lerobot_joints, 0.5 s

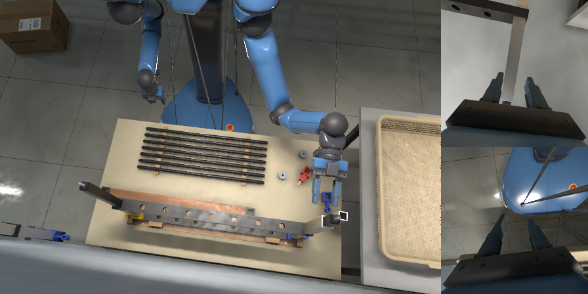R joints -5 -47 135 0 -91 0, 140 -210 632, -7 0 -100, -8 100 1, 54. L joints 39 35 116 35 -87 -19, 620 484 1081, 93 1 -36, 0 100 1, 46. Torso joints 515. Base. Camera 820 217 2010, -33 -6 -94, -13 99 -2
{"right_j1.pos": -4.6, "right_j2.pos": -47.1, "right_j3.pos": 134.6, "right_j4.pos": 0.3, "right_j5.pos": -91.4, "right_j6.pos": -0.1, "right_grip.pos": 57, "left_j1.pos": 38.7, "left_j2.pos": 34.9, "left_j3.pos": 115.6, "left_j4.pos": 35.3, "left_j5.pos": -87.4, "left_j6.pos": -18.6, "left_grip.pos": 49, "t1.pos": 515.5, "forward.pos": 0.0, "left.pos": 0.0, "turn_left.pos": 0.0}

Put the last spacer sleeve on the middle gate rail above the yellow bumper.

{"right_j1.pos": -4.6, "right_j2.pos": -47.1, "right_j3.pos": 134.6, "right_j4.pos": 0.3, "right_j5.pos": -91.4, "right_j6.pos": -0.1, "right_grip.pos": 57, "left_j1.pos": 46.4, "left_j2.pos": 28.2, "left_j3.pos": 107.0, "left_j4.pos": 40.0, "left_j5.pos": -83.0, "left_j6.pos": -37.7, "left_grip.pos": 49, "t1.pos": 515.5, "forward.pos": 0.0, "left.pos": 0.0, "turn_left.pos": 0.0}
